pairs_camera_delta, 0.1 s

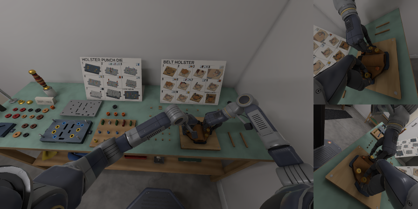R 296 143 667, 1 67 74, -100 3 -1, 8, tips 15 30 124, 15 64 125, 6 43 71, -9 40 64, -21 39 58. L 176 145 662, 0 67 74, -85 39 -36, 8, tips 15 -31 124, 16 -63 125, 6 -43 73, -10 -40 65, -21 -39 59. Base. Head 3 48. Camera 640, 0 -67 -74

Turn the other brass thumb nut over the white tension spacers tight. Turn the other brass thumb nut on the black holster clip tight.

R: position x=+0 y=+0 z=+0 rotation rx=-0.1 ry=-9.5 rz=-9.9 grip=-4 thumb thumb_x=+0 thumb_y=+4 thumb_z=+0 index index_x=+0 index_y=-3 index_z=-1 middle middle_x=+0 middle_y=+0 middle_z=+2 ring ring_x=-1 ring_y=+0 ring_z=+2 little little_x=+0 little_y=+0 little_z=+2 | L: position x=+0 y=+0 z=+0 rotation rx=+0.2 ry=-9.6 rz=-10.6 grip=-2 thumb thumb_x=+0 thumb_y=-3 thumb_z=-1 index index_x=+0 index_y=+1 index_z=-1 middle middle_x=+0 middle_y=+0 middle_z=+0 ring ring_x=+0 ring_y=+0 ring_z=+1 little little_x=+0 little_y=+0 little_z=+0 | base forward=+0 left=+0 turn_left=+0.0 | head pan=+0.1 tilt=+0.0
